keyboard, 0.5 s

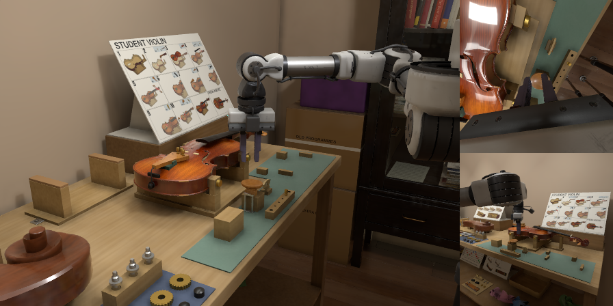R 51 353 994, 0 100 1, 100 0 7, 22. Base. Camera 464, 0 33 95, 100 0 0

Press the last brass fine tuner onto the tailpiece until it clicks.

> d81 f44 s3 e27
